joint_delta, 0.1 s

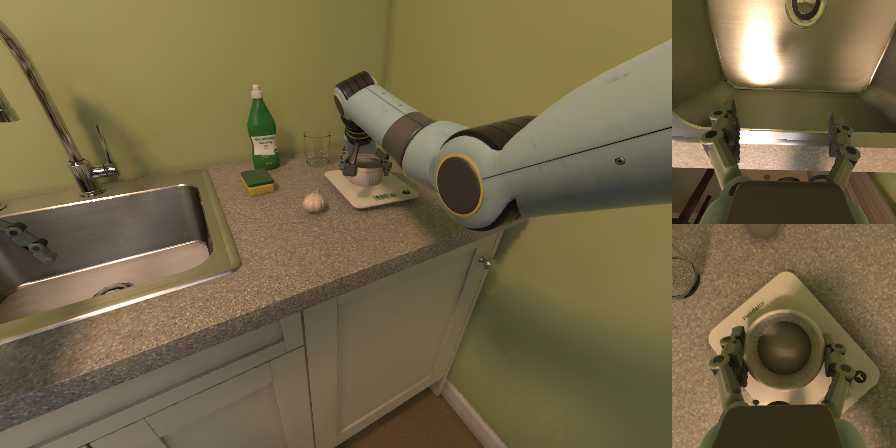R joints 49 9 52 -16 -74 41, 704 -424 950, 40 -41 -82, -71 -70 1, 88. L joints 50 0 59 0 -108 0, 614 241 950, 0 0 -100, 0 -100 0, 104. Torso joints 508. Camera 151 -42 1208, 75 -40 -53, -47 -88 0

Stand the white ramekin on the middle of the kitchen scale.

R499500499499503501512 L500500501500499500500
